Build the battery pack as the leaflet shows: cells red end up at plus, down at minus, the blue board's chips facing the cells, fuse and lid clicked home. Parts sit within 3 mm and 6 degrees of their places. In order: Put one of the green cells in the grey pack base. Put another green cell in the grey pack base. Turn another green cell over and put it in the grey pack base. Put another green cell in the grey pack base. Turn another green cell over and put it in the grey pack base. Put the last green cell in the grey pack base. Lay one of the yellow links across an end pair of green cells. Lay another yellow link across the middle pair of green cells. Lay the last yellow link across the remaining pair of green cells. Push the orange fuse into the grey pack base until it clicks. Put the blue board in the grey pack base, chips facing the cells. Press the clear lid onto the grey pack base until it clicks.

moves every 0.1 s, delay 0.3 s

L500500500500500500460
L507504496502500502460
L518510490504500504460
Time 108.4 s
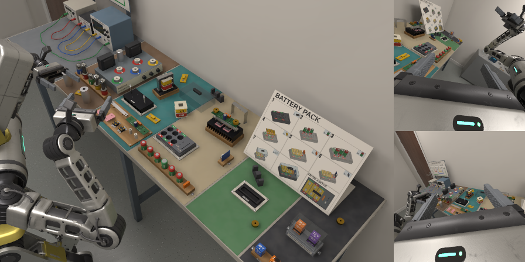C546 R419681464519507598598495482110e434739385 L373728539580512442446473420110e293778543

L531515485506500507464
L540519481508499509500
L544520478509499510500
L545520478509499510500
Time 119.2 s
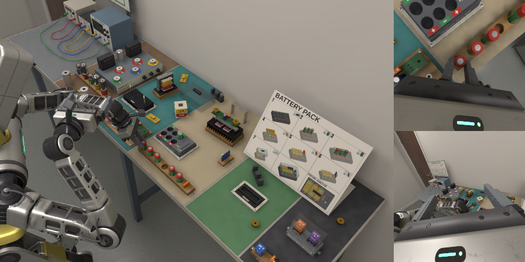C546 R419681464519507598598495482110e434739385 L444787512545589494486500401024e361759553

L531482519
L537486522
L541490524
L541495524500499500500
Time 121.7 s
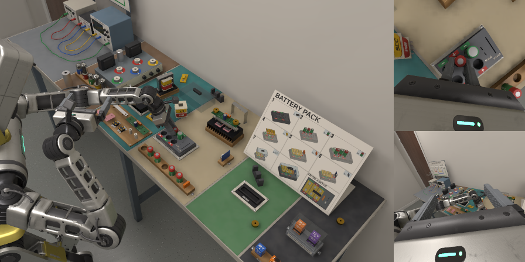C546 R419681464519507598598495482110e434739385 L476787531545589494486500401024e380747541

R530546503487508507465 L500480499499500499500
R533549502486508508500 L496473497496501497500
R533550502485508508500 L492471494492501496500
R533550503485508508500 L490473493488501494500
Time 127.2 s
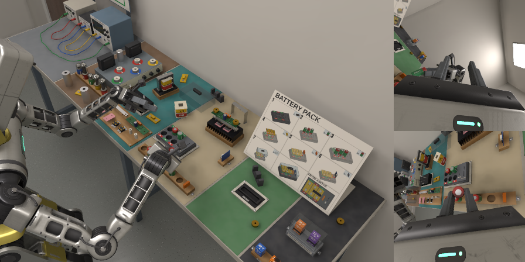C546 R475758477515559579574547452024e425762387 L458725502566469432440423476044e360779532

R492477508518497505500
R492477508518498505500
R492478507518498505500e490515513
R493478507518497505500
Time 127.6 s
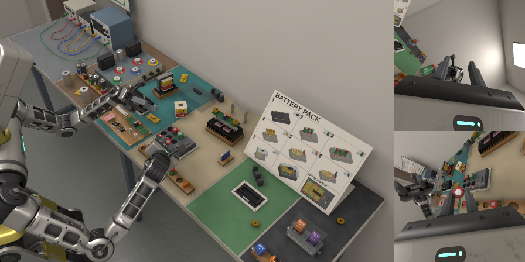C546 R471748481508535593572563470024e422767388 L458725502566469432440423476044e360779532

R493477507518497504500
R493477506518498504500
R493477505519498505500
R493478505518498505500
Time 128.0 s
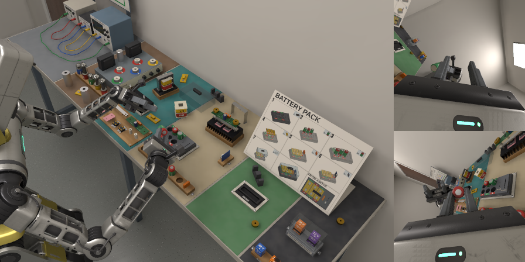C546 R468738484503510600567573491024e418772393 L458725502566469432440423476044e360779532

R494481505515498504500
R495485504512498503500
R498492502507499502500
hold
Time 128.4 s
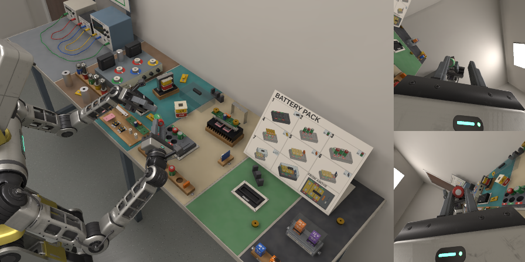C546 R465729487500482598562577514024e414777400 L458725502566469432440423476044e360779532

hold
hold
R499500500 L503499494e504501493
L507499488499500499500e507501489
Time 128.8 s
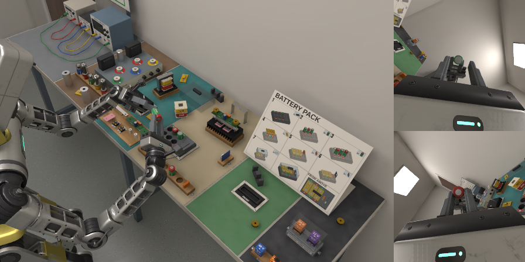C546 R464725487499471596560577524024e412779404 L458725502566469432440423476044e360779532

L508499484e507500490
L508500483e507499492
L507500483e506499493
L506500485e505500494
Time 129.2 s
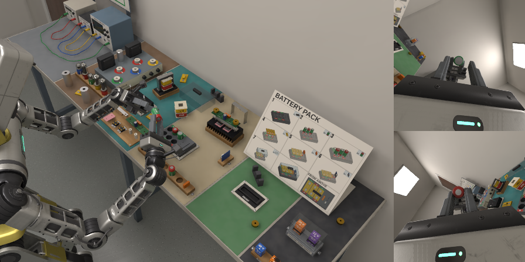C546 R464725487499471596560577523024e412779404 L460725498566468432440424477044e361779530

L504500492e503500496
Le501500499
L500499500
hold
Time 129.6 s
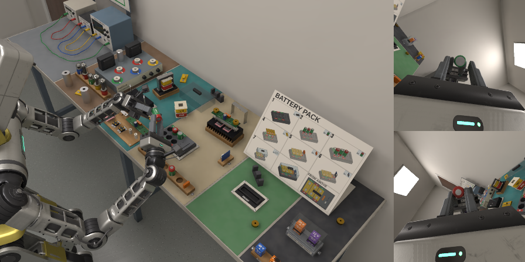C546 R464725487499471596560577523024e412779404 L462725492566468432440424477044e364779527

L500500500500500500460
L500500500500500500460
L500500500500500500460
L500500500500500500490
L500500500500500500490
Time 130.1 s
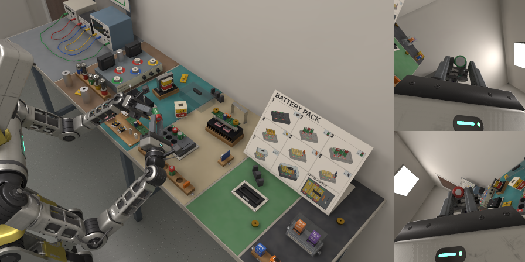C546 R464725487499471596560577523024e412779404 L463725492566468432440424477042e364779526

L500500500500500500490
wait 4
R500500500501500500516
hold
hold
hold
R502500495
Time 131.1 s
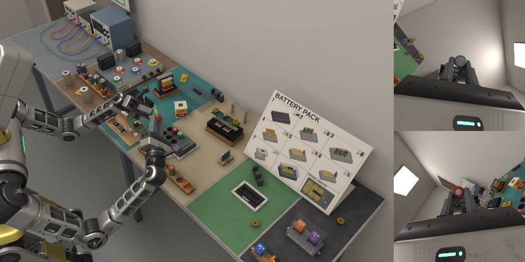C546 R464725487499471596560576524033e412779404 L463725492566468432440424477024e364779527

R506500486
R508502476497500500500 L499501506502500501500
R507504469494502500500 L498502515504499502500
R505506469490504500500e501498471 L499505522508499504500
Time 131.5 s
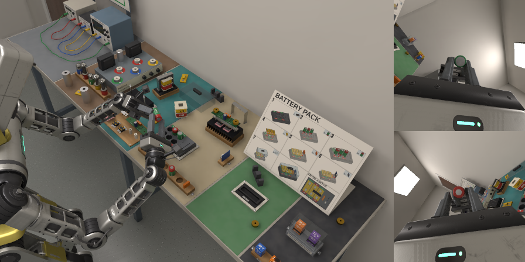C546 R464725487499471596560576524040e412779404 L463725492566468432440424477024e364779527

R502509473486505500500 L500510522513499506500
R501511477483506501500 L502513521515499508500
R500513478482507501500 L503515518516498509500
R499513478482507500500 L503516517516498509500
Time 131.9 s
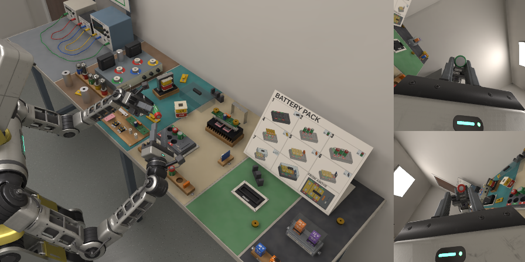C546 R467726475502479598560578515040e412778394 L462726497568475431443423471024e363777532

R499514478482507500500 L503518518516498508500
R498514479482506501500 L504519518516498508500
R498515478482506501500 L504519517516498508500
R498515477483507500500 L504519516516498508500
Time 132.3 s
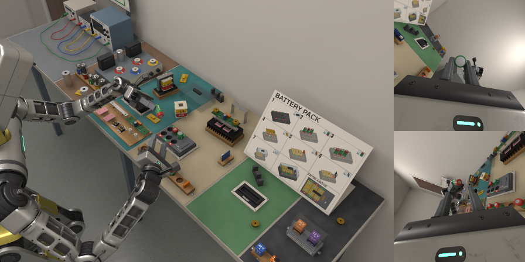C546 R467732465512505599560580489040e413774379 L463732505571500429453426452024e363769543

R497515477483507500500e500487479 L504520516516499509500e505485507
R497515478482506501500 L504521516516499509500
R497515478482506501500 L504522516516498508500
R496516477482506500500 L504521516516498508500
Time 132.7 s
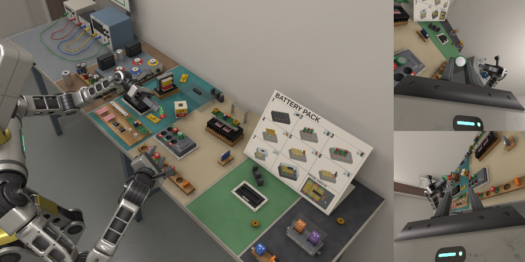C546 R466738455522531592556574462040e413767366 L465740513571525435462435434024e363762550

R496516476482507500500 L503521516516498508500
R496515476482507501500 L503522515516498508500
R496514476483506501500 L503522515516498509500
R496515476483506501500 L504522515516498509500
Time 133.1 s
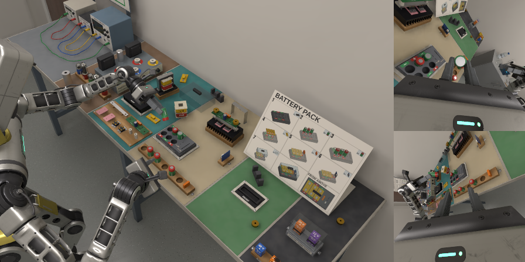C546 R464745445530554578550561439040e413761358 L467750520568549445471449419024e365756552

R496515475482507500500 L503521514516498508500
R496514475482507500500 L502522514516499508500
R496514475482507501500 L502522514516499508500
R496513475482506501500 L502523513515498508500
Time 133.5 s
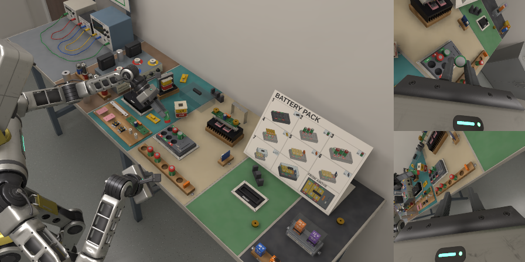C546 R462751435536573558542543420040e413754353 L469759527562568462479467408024e369750553

R496513475482506501500 L503525513515498508500
R496511477484506501500 L502525513513498507500
R498508480486505500500e502489497 L502523510508499504500
R499506486490504500500e501489495 L501517505
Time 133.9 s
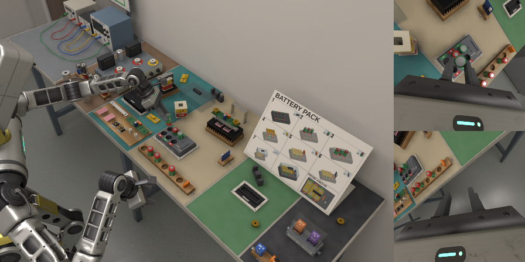C546 R460757424540586533533520408040e414749350 L470769533554582481484488402024e372746551

R499503494 L500509502501500500500
hold
hold
hold
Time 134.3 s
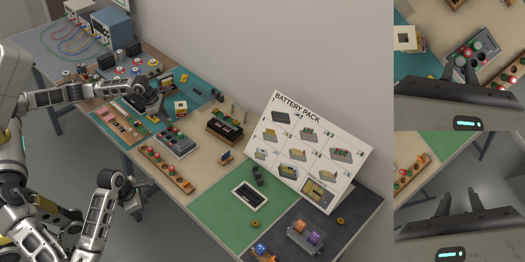C546 R459761415541590512526501403040e414745349 L471779537548587493486499401024e374746549

hold
L500504500
L500510501500500501500
L500513501
L500512500
L500513500
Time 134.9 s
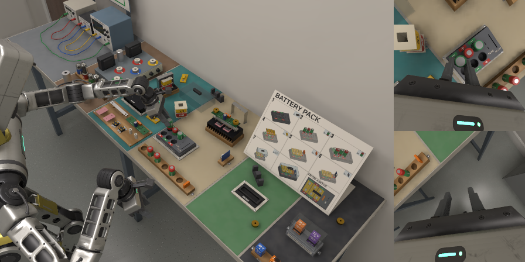C546 R459761415541591511526500403040e414744349 L471780537548587493486500401024e374747549

L500511500
L500507500
hold
hold
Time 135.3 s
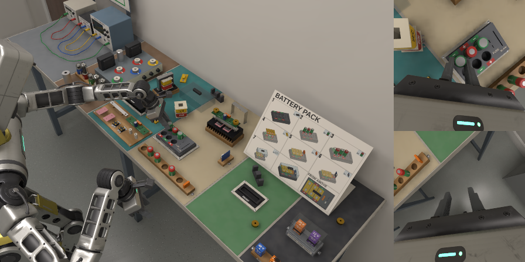C546 R459761415541591511526500403040e414745349 L471786537547588493486500401024e374749548

hold
L500499500500500500511
hold
hold
hold
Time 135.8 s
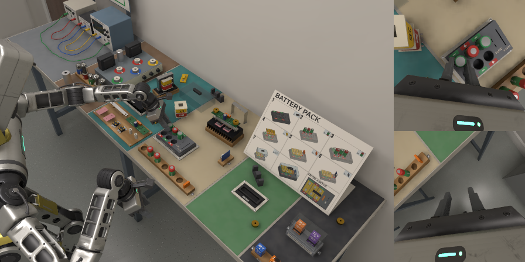C546 R459761415541591511526500403040e414745349 L471788537547588493486500401024e374750548

L500495500
L500486500
L497478495500499500500
L492476487500498500500
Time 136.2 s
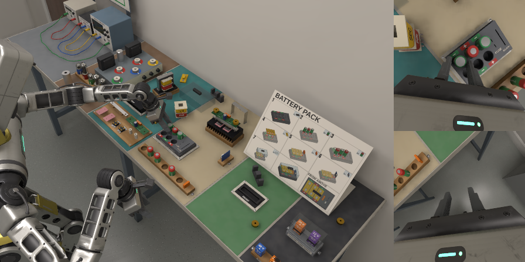C546 R459761415541591511526500403040e414745349 L471787537547588493486500401035e374750548

L485479477500495501500
L478482467500492501500
L475487460500491501500e497508499
L473492458500491501500
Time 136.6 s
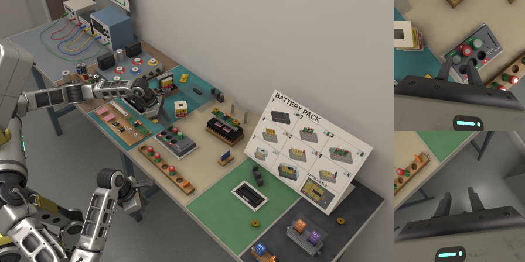C546 R459761415541591511526500403040e414745349 L469779534548588494487500401035e374747549

L474496458500491502500
L474502460500491502500
L478507466500492501500
L484511475499495501500
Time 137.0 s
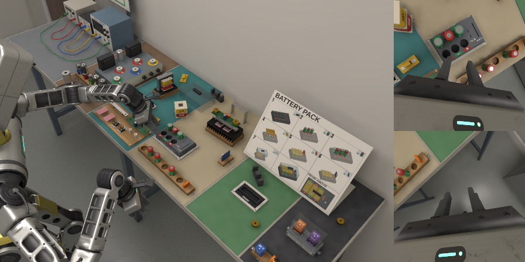C546 R459761415541591511526500403040e414745349 L459773519547588500500500400035e372750549

L491511484499498501500
hold
hold
hold
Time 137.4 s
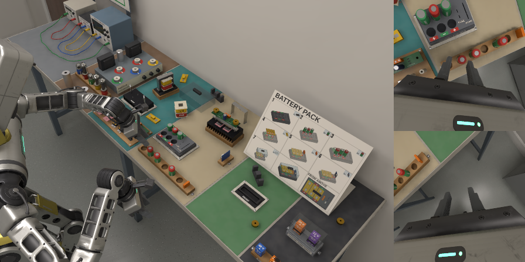C546 R459761415541591511526500403040e415745349 L448776504545589505512500401035e373754545

L500500500
L500501500
L504505500
L507511501
L507515501501499500500
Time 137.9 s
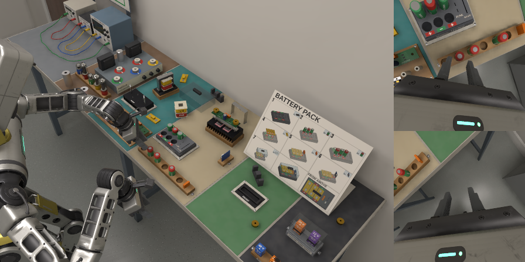C546 R459761415541591511526500403040e415745349 L448777503545589505512500401035e374754545

L506517501
L503517500500500500500
L501515500
L500510500
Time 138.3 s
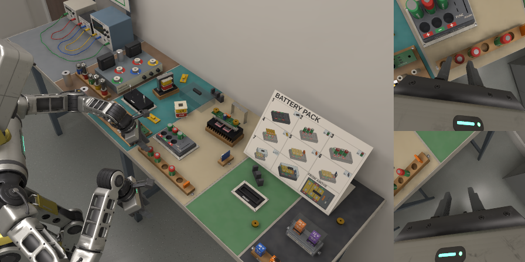C546 R459761415541591511526500403040e415745349 L450781503545589506512500401035e374755544

hold
hold
hold
L500499500500500500465
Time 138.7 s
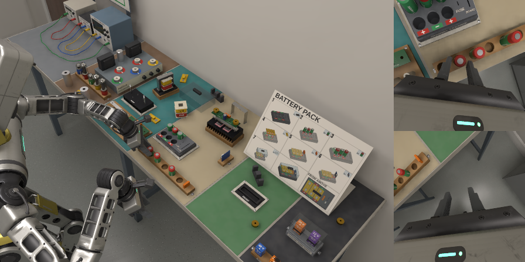C546 R459761415541591511526500403040e415745349 L451787503545589506512500401035e373758543

hold
hold
hold
hold
hold
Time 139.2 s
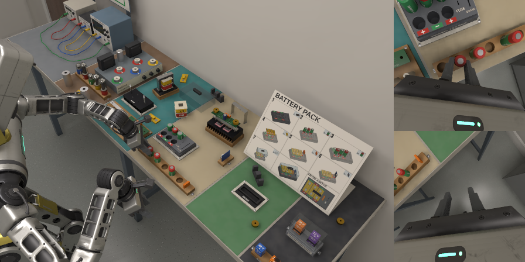C546 R459761415541591511526500403040e415745349 L451787503545589506512500401024e373758543

L500491500
L502482502
L511477507
L521479514
L531482520
L537487524
